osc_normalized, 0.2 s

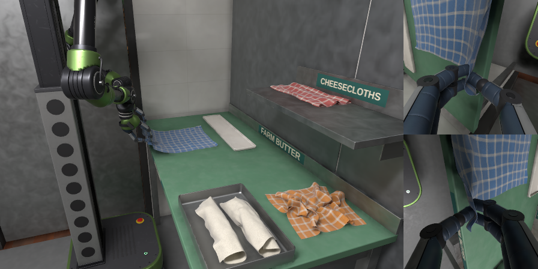R 222 -70 876, 60 0 -80, 80 0 60, 0, tips 0 -3 145, 12 8 147, -12 8 146. L 225 162 875, 61 0 -80, -80 0 -61, 0, tips 0 3 144, 12 -8 147, -12 -8 146. Base. Camera 103 -1269 1393, 28 88 -39, 95 -31 -1

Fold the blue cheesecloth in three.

[-0.001, 0.007, 0.099, 0.000, 0.000, 0.000, 1.00, 0.000, 0.007, -0.004, 0.000, -0.008, -0.006, 0.000, -0.007, 0.000, -0.003, 0.005, 0.104, -0.006, 0.023, -0.001, 1.00, 0.000, -0.007, -0.007, 0.000, 0.007, -0.003, 0.000, 0.007, -0.003, 0.000, 0.000, 0.000]
